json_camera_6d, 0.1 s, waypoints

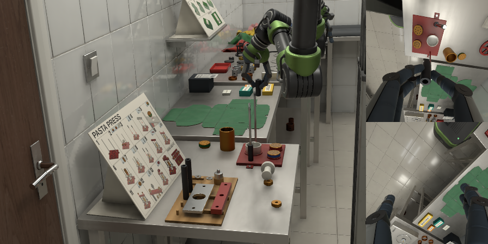R 574 -338 2175, 6 95 32, -86 21 -46, 126, tips 0 -75 146, 12 74 147, -12 74 147. L 263 -136 1817, 12 84 53, -98 1 21, 8, tips 0 13 145, 12 -14 146, -12 -10 147. Base. Camera 1522, -7 -95 -32
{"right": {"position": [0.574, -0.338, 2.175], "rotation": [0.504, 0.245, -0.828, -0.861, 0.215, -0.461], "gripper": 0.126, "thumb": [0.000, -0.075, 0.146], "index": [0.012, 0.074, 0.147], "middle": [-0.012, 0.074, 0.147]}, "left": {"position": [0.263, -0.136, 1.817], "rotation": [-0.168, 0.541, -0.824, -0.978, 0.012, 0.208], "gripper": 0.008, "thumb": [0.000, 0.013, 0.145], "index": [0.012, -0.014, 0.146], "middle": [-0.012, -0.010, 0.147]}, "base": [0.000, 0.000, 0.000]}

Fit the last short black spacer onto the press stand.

{"right": {"position": [0.573, -0.337, 2.174], "rotation": [0.504, 0.245, -0.828, -0.861, 0.215, -0.461], "gripper": 0.126, "thumb": [0.000, -0.075, 0.146], "index": [0.012, 0.074, 0.147], "middle": [-0.012, 0.074, 0.147]}, "left": {"position": [0.260, -0.161, 1.874], "rotation": [-0.215, 0.545, -0.810, -0.969, -0.017, 0.246], "gripper": 0.000, "thumb": [0.000, 0.002, 0.140], "index": [0.012, -0.003, 0.142], "middle": [-0.012, -0.002, 0.144]}, "base": [0.000, 0.000, 0.000]}
